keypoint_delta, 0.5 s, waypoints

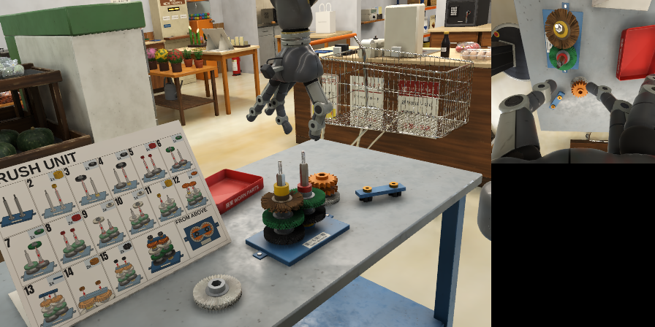R 95 271 922, 0 100 1, -66 -1 75, 55, tips 0 -43 176, 30 124 158, 0 35 178, -30 125 157. Base. Camera 1306, -3 35 94, 100 9 0

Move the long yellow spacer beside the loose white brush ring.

R449522413491500510510501488t500507499i500499501m500495499r500499502 B500500500
